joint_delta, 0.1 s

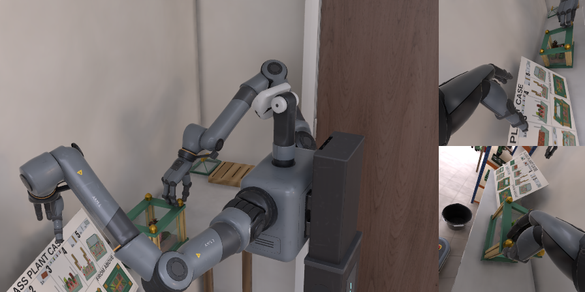R joints 133 68 -115 138 111 -24 11, 408 16 174, 1 0 -100, 29 96 0, 23, tips 18 24 124, 25 63 125, 6 64 125, -14 42 57. L joints 13 86 33 92 109 -103 -25, 449 499 334, 1 -1 -100, -76 64 -1, 96, tips 17 13 122, 29 -106 123, 6 -107 125, -18 -107 121. Torso joints 572. Camera -453 1289 1015, 44 -81 -39, -88 -47 -3

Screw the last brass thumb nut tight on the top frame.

R417494595455598443333508t499496500i501508500m500507500r500499503 L501501497497500500498500
